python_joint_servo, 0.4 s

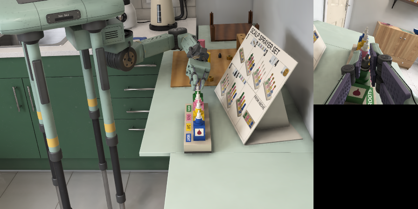R joints -25 89 85 134 -139 -13 -150, 367 -447 1025, -48 -87 -8, -85 44 28, 13. Torso joints 603. Base. Camera -245 -1577 1585, 33 83 -44, 91 -40 -7
arm.servo_j([-0.431, 1.545, 1.485, 2.332, -2.419, -0.235, -2.616])
arm.gripper.move(0.013)
torso.move(0.603)
base.move(0.000, 0.000, 0.000)

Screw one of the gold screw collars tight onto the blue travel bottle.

arm.servo_j([-0.431, 1.546, 1.486, 2.332, -2.418, -0.235, -2.615])
arm.gripper.move(0.030)
